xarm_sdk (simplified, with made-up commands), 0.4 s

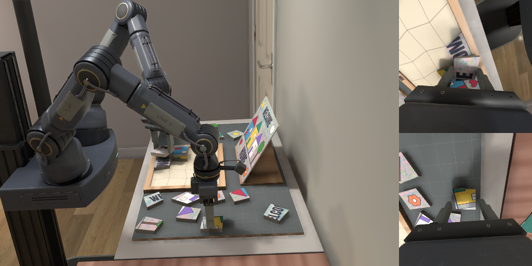R 518 -379 45, 0 0 -100, 0 -100 0, 66. L 358 23 68, 0 1 -100, -85 52 0, 54. Base. Camera 535 -1330 697, -3 92 -39, 100 1 -6
right.set_servo_cartesian([518.3, -378.7, 45.5, -179.8, -0.2, -0.2])
right.set_gripper_position(512)
left.set_servo_cartesian([358.2, 22.6, 67.8, 179.7, 0.3, -121.4])
left.set_gripper_position(416)
base.move(0.0, 0.0, 0.0)

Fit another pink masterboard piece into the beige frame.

right.set_servo_cartesian([518.2, -379.1, 45.4, -179.8, -0.2, -0.2])
left.set_servo_cartesian([358.8, -73.3, 57.2, 180.1, 0.0, -91.6])
left.set_gripper_position(396)
